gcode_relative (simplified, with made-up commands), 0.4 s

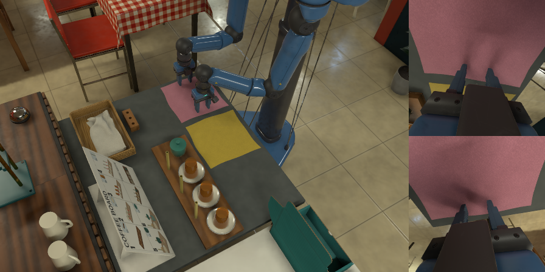R 389 -158 817, 0 0 -100, 100 -2 0, 46. L 391 38 817, 0 0 -100, -100 2 0, 46. Base. Camera 949 1028 2130, -30 -51 -81, -88 47 3

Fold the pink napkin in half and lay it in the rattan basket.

T1 G91 G1 X0.1 Y0.3 Z-4.2
T2 G91 G1 X0.0 Y-0.2 Z-4.4
